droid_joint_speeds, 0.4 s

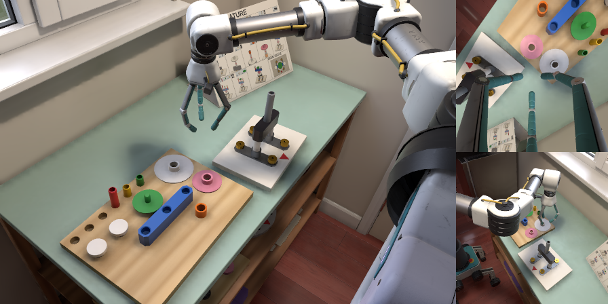R joints 91 58 -100 101 87 -81 26, 577 -361 172, -1 -1 -100, 96 29 -1, 46, tips 0 -30 199, 25 15 200, -26 14 200. Torso joints 427. Base. Camera 86 277 830, 39 -62 -69, -81 -58 7

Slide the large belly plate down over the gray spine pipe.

[-0.23, -0.36, -0.03, -0.32, -0.10, 0.19, 0.07, 0.74, 0.000, 0.000, 0.000, 0.000, 0.000, 0.000, 0.000, 0.000, 0.000, 0.001, 0.000, 0.000, 0.000]
